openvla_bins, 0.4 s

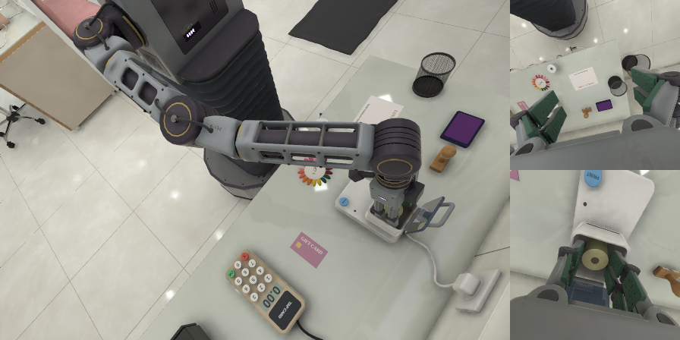R 319 85 587, 40 52 76, 63 -75 18, 47. L 286 -420 532, 26 42 87, 63 -76 18, 112. Camera 718, -26 -42 -87

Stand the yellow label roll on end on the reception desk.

128 128 128 128 128 128 84 128 128 128 128 128 128 255
